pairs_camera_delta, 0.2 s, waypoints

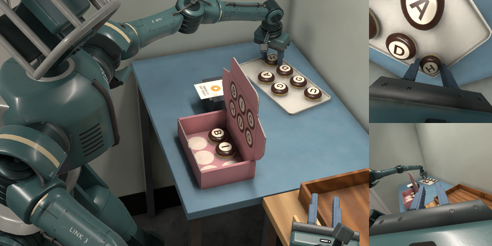R 257 147 986, 22 -63 74, 98 13 -18, 28. L 302 -220 1853, 14 62 78, -81 -38 45, 50. Base. Camera 1877, -1 -76 -65

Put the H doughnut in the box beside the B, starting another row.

L: position x=-1 y=-13 z=-12 rotation rx=-0.5 ry=-0.4 rz=-0.3 grip=-1 | base forward=+0 left=+0 turn_left=+0.0
